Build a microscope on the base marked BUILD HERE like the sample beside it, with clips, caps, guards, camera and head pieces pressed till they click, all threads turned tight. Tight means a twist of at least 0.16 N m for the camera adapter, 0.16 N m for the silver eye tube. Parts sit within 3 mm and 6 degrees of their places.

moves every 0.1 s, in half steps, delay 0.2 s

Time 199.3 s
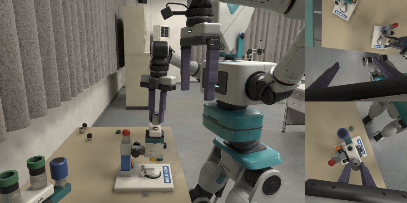C514 R504568449495600500587504451030e511504525 L530530394500600500473500596128e602481385

hold
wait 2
R498502499
R498506499
R498508499503500500500
R499508502
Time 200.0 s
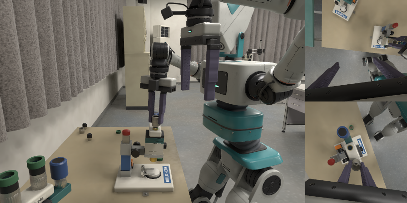C514 R503569449495600499587504451030e511505524 L530530394500600500473500596128e602481385

R500508500
R500508500
R500510500
R500510500
hold
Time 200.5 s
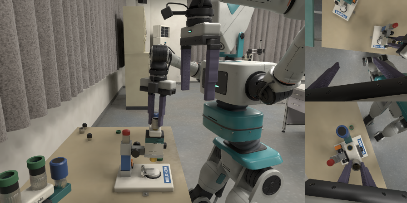C514 R503572449495600501587505451030e511507523 L530530394500600500473500596128e602481385

R500500500
hold
hold
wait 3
R500500500498514499500
R500500500498534499500
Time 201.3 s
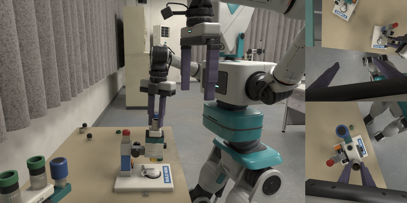C514 R503573449495600501587505451030e511507523 L530530394500600500473500596128e602481385

R500502500497566500500
R500502500496594499500
R499504502496608499500
R499504502494614501500e509482502
R499504502494616501500
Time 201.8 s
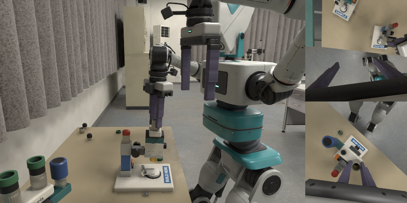C514 R503573449496600500537502407030e512505523 L530530394500600500473500596128e602481385

R499504502496616499500
R500504500496614499500e511480499
R500504500494614501500
R500504500494614501500
R499504502496616499500
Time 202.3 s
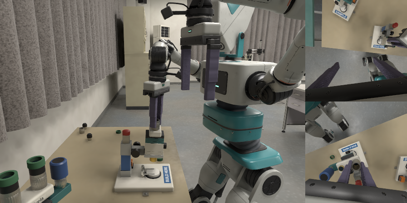C514 R503573449496600499443497418030e514500524 L530530395500600500473500596128e602481385

R499504502496616499500e519476495
R500504500496614499500
R500504500496614499500
R500504500496614499500
R500504500496614499500e526478490
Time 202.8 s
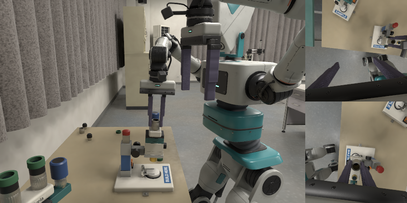C514 R503573449495600499401495513030e518494523 L530530394500600500473500596128e602481385

R500504500496616499500
R500504500496616499500e515490494
R500504500494614498500e498502499
R499504502494614498500e494504501
R499502502494616498500e498502499
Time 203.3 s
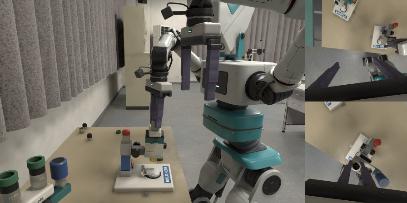C514 R503573449494600499467499594030e524489521 L530530394500600500473500596128e602481385

R500502500494616498500e498504499
R500502500496614499500e496506499
R500502500496612499500e500502497
R500500500496606499500
R500500500496578499500
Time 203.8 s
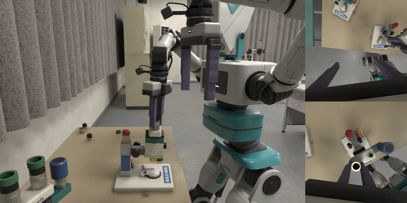C514 R503573449494600500575504565030e524489520 L530530395500600500473500596128e602481385

R500500500497546500500e503498500
R500500500500520500500
hold
hold
R499500502500496500510
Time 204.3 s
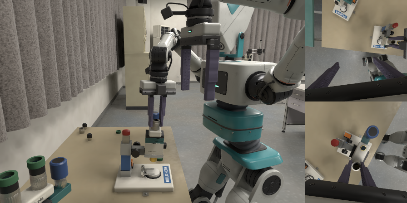C514 R503573449494600500595505530030e525488519 L530530394500600500473500596128e602481385

R499500502500486500500
R500500500503464500500
R500500500503440500500
R500500500503416500500
R500500500506400499500
R500502500507392501500
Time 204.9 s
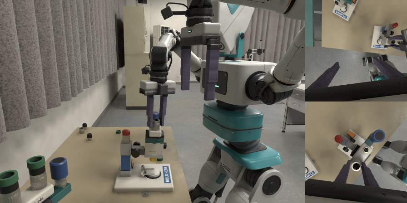C514 R503573449495600500579504561040e522491521 L530530394500600500473500596128e602481385

R500500500504390501500
R502500501504390501500
R500500500506388499500
R500500500506388499500
R500500500506390499500
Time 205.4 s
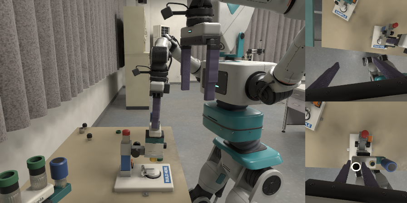C514 R503573449494600499488500599040e516497523 L530530395500600500473500596128e602481385

R500502500504390501500
R500500500504388501500e490514502
R500500500507388501500
R500500500507390501500
R500502500506390499500
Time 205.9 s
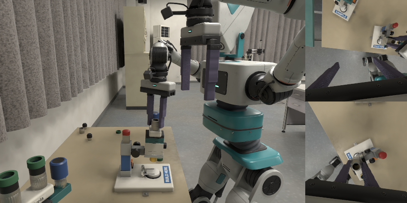C514 R503573449495600499407496538040e513502524 L530530394500600500473500596128e602481385

R499500502506388499500
R498500499506388499500
R500500500506390499500
R500500500504390501500
R500500500504388501500e496508502
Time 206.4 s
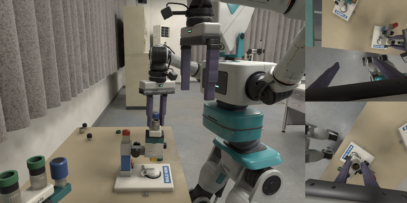C514 R503573449496600500422497437040e510508524 L530530394500600500473500596128e602481385

R500500500506388499500
R500500500507388501500
R500502500507388501500
R501500498506390499500
R500500500506392499500
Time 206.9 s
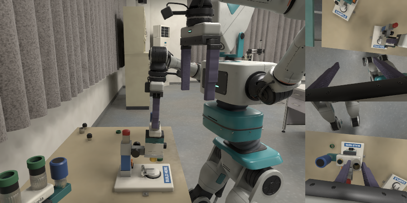C514 R503573449496600500506500400040e509510524 L530530394500600500473500596128e602481385

R500500500504400501500
R500500500504426501500
R500500500503456500500
R500500500500480500500
hold
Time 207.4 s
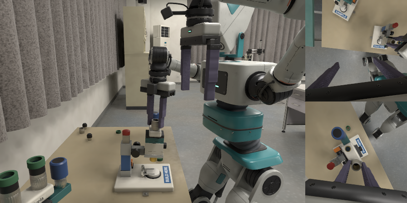C514 R503573449495600501586504448040e508514523 L530530394500600500473500596128e602481385

R500500500
hold
R500500500500502500460
R500500500500506500500
R500500500500514500500
R500500500500536500500
